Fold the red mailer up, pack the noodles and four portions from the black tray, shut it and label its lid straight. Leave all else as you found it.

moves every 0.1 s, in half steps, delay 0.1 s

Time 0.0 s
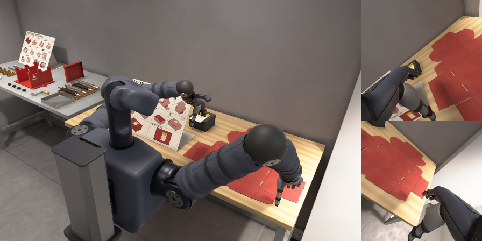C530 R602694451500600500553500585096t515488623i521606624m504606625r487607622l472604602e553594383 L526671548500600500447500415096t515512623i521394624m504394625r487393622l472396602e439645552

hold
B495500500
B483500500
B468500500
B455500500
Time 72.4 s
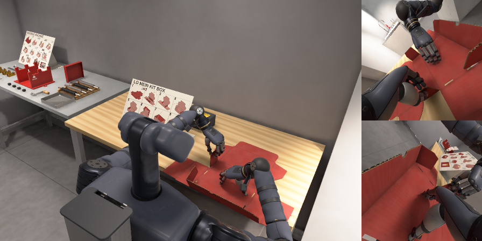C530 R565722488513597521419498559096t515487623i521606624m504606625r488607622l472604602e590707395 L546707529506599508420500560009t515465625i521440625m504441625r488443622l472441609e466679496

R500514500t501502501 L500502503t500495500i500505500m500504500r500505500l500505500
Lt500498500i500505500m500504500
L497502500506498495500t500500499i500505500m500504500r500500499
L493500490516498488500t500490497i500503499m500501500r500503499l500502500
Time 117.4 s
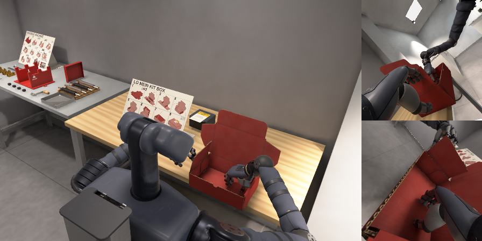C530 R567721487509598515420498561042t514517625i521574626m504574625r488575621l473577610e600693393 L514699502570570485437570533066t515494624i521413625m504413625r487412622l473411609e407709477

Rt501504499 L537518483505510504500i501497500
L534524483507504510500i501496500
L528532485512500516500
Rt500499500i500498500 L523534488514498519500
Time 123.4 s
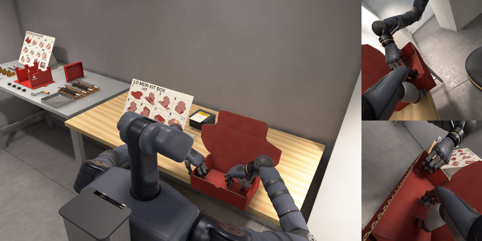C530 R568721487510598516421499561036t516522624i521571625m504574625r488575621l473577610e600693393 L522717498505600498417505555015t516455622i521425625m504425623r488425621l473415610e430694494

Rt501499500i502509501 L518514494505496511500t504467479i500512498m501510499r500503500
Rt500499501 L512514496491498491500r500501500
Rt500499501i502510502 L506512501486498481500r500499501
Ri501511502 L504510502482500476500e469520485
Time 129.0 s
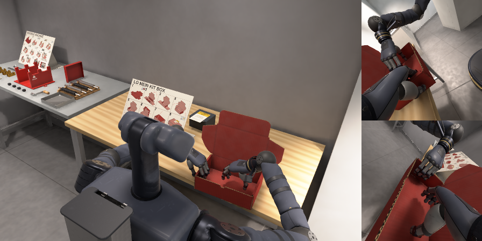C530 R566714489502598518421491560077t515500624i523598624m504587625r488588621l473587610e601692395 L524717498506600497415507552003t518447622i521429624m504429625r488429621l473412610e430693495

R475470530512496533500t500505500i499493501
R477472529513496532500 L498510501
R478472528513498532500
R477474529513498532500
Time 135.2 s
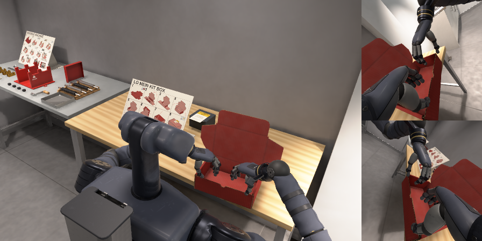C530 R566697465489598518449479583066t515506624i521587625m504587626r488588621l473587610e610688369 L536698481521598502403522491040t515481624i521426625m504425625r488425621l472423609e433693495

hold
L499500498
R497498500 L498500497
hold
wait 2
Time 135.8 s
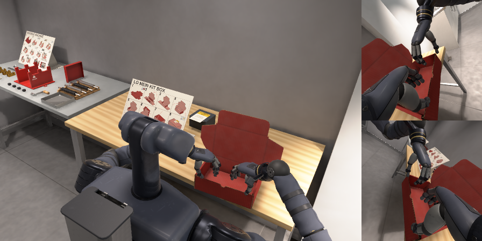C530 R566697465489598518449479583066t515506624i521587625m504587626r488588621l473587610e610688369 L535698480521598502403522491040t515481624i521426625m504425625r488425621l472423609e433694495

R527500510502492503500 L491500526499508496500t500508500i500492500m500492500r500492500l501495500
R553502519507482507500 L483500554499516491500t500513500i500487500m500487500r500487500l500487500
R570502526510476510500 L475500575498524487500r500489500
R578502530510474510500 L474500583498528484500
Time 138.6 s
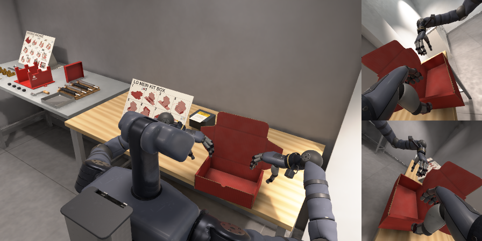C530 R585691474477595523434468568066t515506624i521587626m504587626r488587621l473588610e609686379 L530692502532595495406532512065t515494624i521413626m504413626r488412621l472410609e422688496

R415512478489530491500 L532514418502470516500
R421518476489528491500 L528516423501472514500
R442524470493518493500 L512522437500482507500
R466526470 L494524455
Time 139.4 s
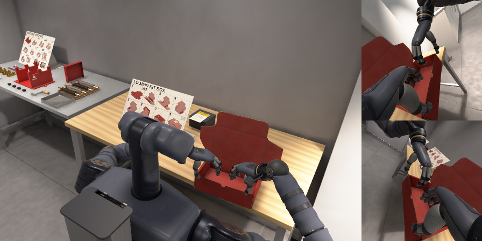C530 R565697465489598518449479583066t515506624i521587626m504587626r488588621l473588610e610686369 L535698480522598502403522491066t515494624i521413626m504413626r488412621l472410609e431690497

hold
hold
R516500506501488494500t500506501i500496500m500495500r500495500l500498500 L494500516507512503500t500494501i500503500m500505500r500505500l500504500
R533502511503476488500l500498500 L490502534512526506500l500504500
R539502514504470485500t500506500i500496500m500495500r500495500l500499499 L490502541515530507500t500495500i500503500m500505500r500505500l500502500
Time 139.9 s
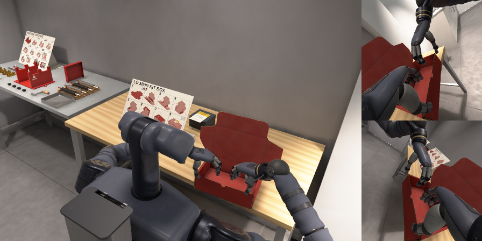C530 R566697465490598518446480581064t515507624i521586626m504586626r488587621l473586610e610686370 L535698481521598504402521495064t515492624i521414626m504414626r488413621l473412610e430689497

R538502515503470483500i500496500m500495500r500495500l499502498 L489502540516530506500t500497500i500504500m500505500r500505500l499498499
R537502513506470484500t500503500i500495500m500494500r500495500 L488502538516530506500t500497500m500505500r500505500l499497498
R538502512506470484500t499504500i500495500m500494500r500495500l499505498 L487502537515530507500t500497500i500504500m500505500r500505500l499495498
R538502512506470484500i500495500m500494500r500495500l500507499 L488502538515530507500t500496500i500505500m500506500r500505500l499492498
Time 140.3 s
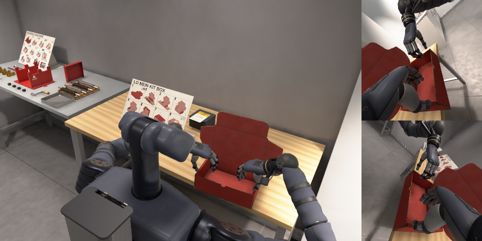C530 R575698468498598520427485566051t515513624i521580626m504579626r488579621l473584610e610685374 L532698490518598510403516519052t515487625i521419626m504421626r488420622l473417611e428685498

R537504513503472483500t500504500i500495500m500494500r500495500l500505500 L490504537516528506500t500496500i500505500m499506500r500505500
R533516511502476486500t500504500i500495500m499494500r500495500 L491518531514524505500t500496500i500506500m499506500r500505500
R524530510502480489500t500504500i500494500m499494500r500495500 L491530526511520505500t500496500i500506500m500506500r500505500
R514542505503490493500t500504500i500494500m500494500r500496500 L496542515507512503500t500495500i500507500m500506500r500505500
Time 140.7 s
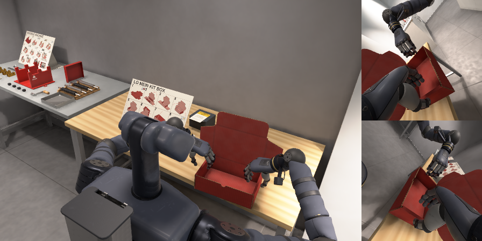C530 R583699471504597523413492549040t515518625i521574626m504571626r488573621l472591609e610683379 L530700498516597518409508540041t515482625i521425626m504428626r488426622l472410609e427683499

R506548501t500504500i500494500m500494500r500496500 L499548506t500495500i500507500m500506500r500505500
R502548499t500504500i500494500m500494500r500496500 L500548500t500495500i500507500m500506500r500505500
R500544500t500504500i500494500m500494500r500496500 L499542498t499495500i500507500m500506500r500505500
R500526500t500505500i500494500m500494500r500496500 L499528498t499495500i500507500m500506500r500505500
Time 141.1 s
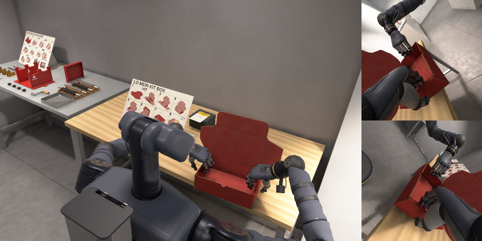C530 R585709472506597524411494545027t515523625i521566626m504564626r488568621l472591609e609687378 L529710500516597519411506545027t516477625i521433626m504435626r488433622l472410609e426687497

Rt500505500i500494500m500494500r500496500 L500510500t500495500i500507500m500506500r500505500
Rt500505500i500494500m500494500r500496500 Lt500494499i500507499m500506499r500505500
Rt500505500i500494500m500499499r500496500 Lt500495499i500507499m500501499r500505500
R500500500t500505500i500493500r500496500 Lt500495500i500502499r500505500
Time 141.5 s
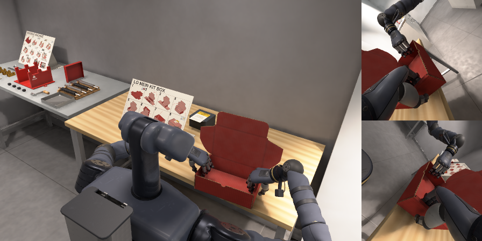C530 R585712472506597524411494545015t515528625i521559626m504558627r488563621l472590609e608688377 L529713500516597520411506545014t515470625i521441626m504441626r488439622l472410609e425688497

Rt500505499i500499499r500496500 Lr500505500
Rt500505500i500499499r500496500 Lt500497500r500501500
Rt500504500r500496500 Lt500496500r500500499
Rt500503500r499500500 Lt500495500i500501500
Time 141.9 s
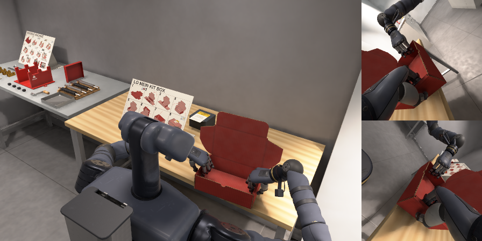C530 R585712472506597524411494545009t515534624i521558626m504558626r488559622l472590609e608688377 L529713500517597520411506545009t515466625i521442625m504441625r488442622l472410609e426688497

R503500500t500503499i500495499m500498499r500499500 L501500502t500499500r500501499
R511500502t501511496i499491497m500496498r500498499l500499500 L511500505t501493497i500506498m500503499
R522500504t502518493i499487495m501494497r501496499 L523500508500502500500t501485494i499510496m501505498r500503499l500501500
R535500507500502500500t502519492m501494497l500499500 L537498513t502480492i499512495m501506497
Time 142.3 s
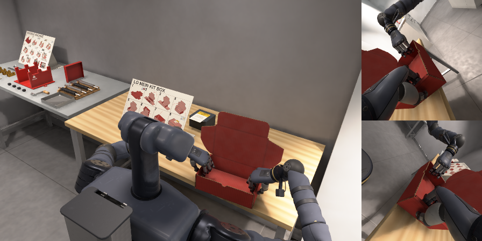C530 R587712472506597524411495545006t515537624i521557626m504558625r487558622l472589609e608688377 L531713501516597520411506545006t515463624i521442625m504441625r488441622l472410609e426688497

R543500508500504500500i499487495m501494498l500498501 L548498515500504500500t502482493r500503499
R550500508500506500500m500494498 L556498519500506500500m500506498r501504499l501502501
R557500511500506500500r500496498 L562500522500506500500
R563500512500506500500l501501500e504484512 L568500523500504500500
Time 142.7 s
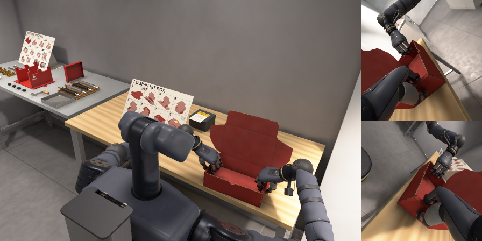C530 R596712474507597524412494548005t515537624i520556626m504557625r488557622l472588610e608687379 L542713505517597518413506549005t515462624i520443625m504442625r488442622l472411609e437688498

R564500513499506498500 L568498523500504500500r500503499l500499500
R563500512499506498500 L568498523502504499500
R560500511500506500500 L565500522502504499500
R554500510500506500500 L558498520502504499500
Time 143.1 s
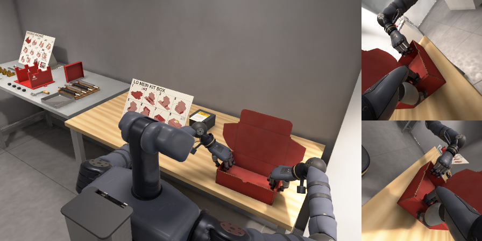C530 R610713477508597523414495551005t515537624i520556626m504557625r488557621l473588610e609684382 L557713510517597518415506552005t515462624i520443625m504442625r488442622l472412610e453686497

R546500509500506500500 L550498518500504500500
R535498507 L541498515500504500500
R526500506 L530498511
R514500502499502498500 L514500505
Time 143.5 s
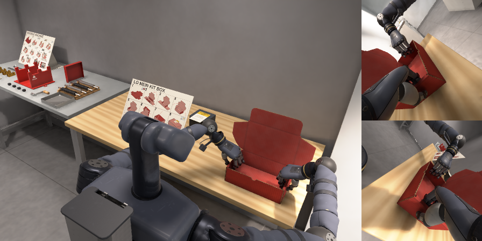C530 R619713479508597523416494554005t515537624i520556626m504557625r488557621l473588610e608682387 L567713513518597517417505555005t515462624i520443625m504443625r488442622l472412610e466682495

Rr500498499 L504500502
hold
hold
Rt501514495i500491496m500496498 Lt501486495i500508497m500504498
Rt500505499i500497499m500499500r500499500l500501500 Lt500495498i500503499m500501499r500501500
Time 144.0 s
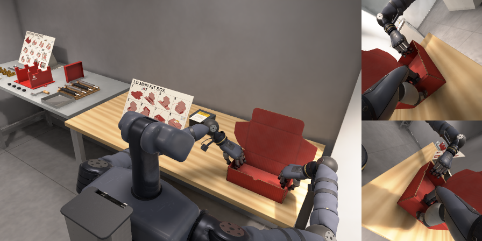C530 R620712479509597523416495554005t515537624i520556626m504557625r487557621l472588610e608681388 L568713514518597517417506555005t515462624i520443625m504442625r488442622l472412610e469682494

Rt500499500i500501500m500501500r500501500 Lt500501500i500499500m500499500r500499500
Rt500498500i500502500m500502500r500502500l500502499 Lt500502500i500498500m500498500r500498500l500498499
Rt500497500i500503500m500503500r500504500l500503499 Lt500503500i500497500m500497500r500496500l500496499
Rt500496500i500504500m500504500r500504500 Lt500504500i500496500m500496500r500496500
Rt500487500i500514499m500512500r500511500l500508497 Lt500512500i500488500m500488500r500492500l500489496
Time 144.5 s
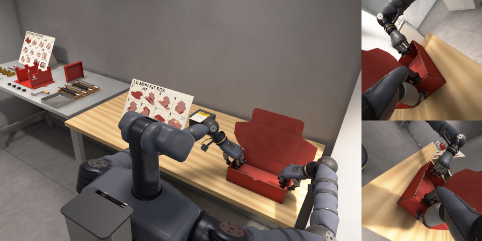C530 R620713479509597523416495554010t515534624i521559626m504559625r487560621l472589609e608681388 L568713514518597517416506555010t515465624i521440625m504440625r488440622l472412610e468682495

Rt500480501i500520500m500518500r500516500l500509496 Lt500520500i500481500m500484500r500482500l499487494
Rt500475500i500524500m500523500r500520501l501509496 Lt500524500i500477500m500481500r500476500l500489495
Rt500484500m500517500l500508496 Lm500483500l500493496
Rr500511500 Ll500495497
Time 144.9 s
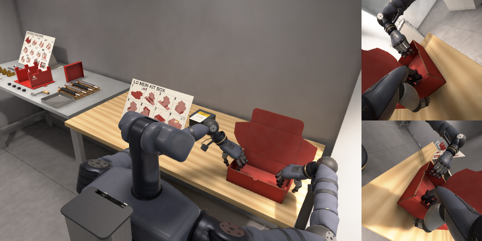C530 R620713479509597523416495554049t515515625i521579626m504578625r487577622l472598605e608681388 L568713514518597517416506555047t515484624i521421625m504423625r488421622l472401605e468682495

Lm500495500
Rt500499500 Li500499500
Lt500501500
Rl500499500 Ll499498499
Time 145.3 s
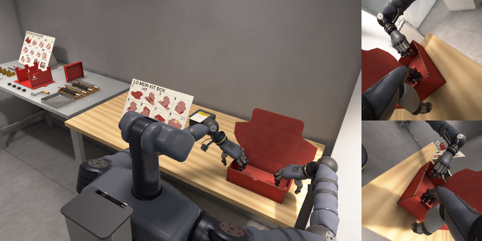C530 R620713479509597523416495554066t515507624i521587626m504587625r487587622l472604602e608681388 L568713514518597517416506555065t515493624i521413625m504413625r488412622l473398604e468682495

Rl500498501 Ll499500500
R500494500l500497502 L500494500l500502501
R500470500l500497502 L500468500l500503502
R499442498l500495503 L497440500l500503501
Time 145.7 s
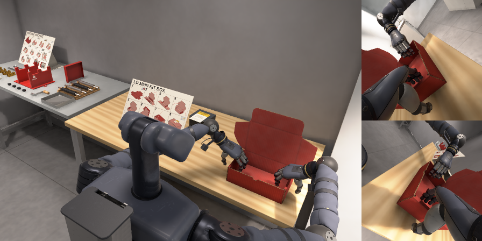C530 R620712479509597522416495554066t515506624i521587626m504587625r487587622l472602604e608681388 L568712514518597517416506555066t515494624i521413625m504413625r488412622l473401605e468681495

R493420493501504502500l501494503 L488420497500498500500l500503502e489460515
R483414483500510503500l501494503 L471416494497494500500l500504502
R463432462496518505500l501495502 L442436488496486501500l500504502
R444456442494524509500l500495502e519500424 L416462482493480500500l500506502
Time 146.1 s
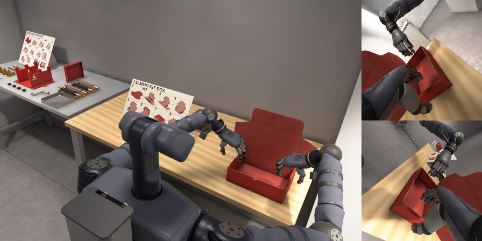C530 R618695476509597522419494559066t515506624i521587626m504587625r487587622l473595607e610676387 L564695513518597517415506552066t515494624i521413625m504413625r488412622l472405607e466674498

R435468434495528511500l500496502e519498410 L404478480491476501500
R434470432495530511500e512498415 L403480479490476503500
R434472432494532512500e508492423 L403480479488476501500
R434474432494532512500 L403482479490478500500
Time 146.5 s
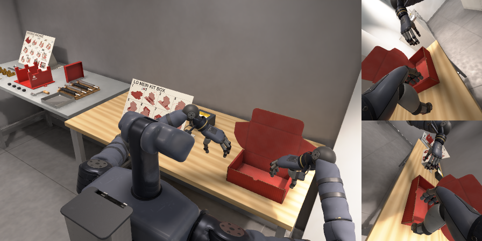C530 R604688462506598517434492575066t515506624i521587626m504587625r487587622l473588609e614675369 L543690508514598514407509536066t515494624i521413625m504413625r488412622l472410609e446676502

R434472432494530512500 L402482480491478501500
R434470432494530512500 L402480480490476503500
R438474434494530512500 L404480480490476503500
R440474437495528511500 L404480480491476501500
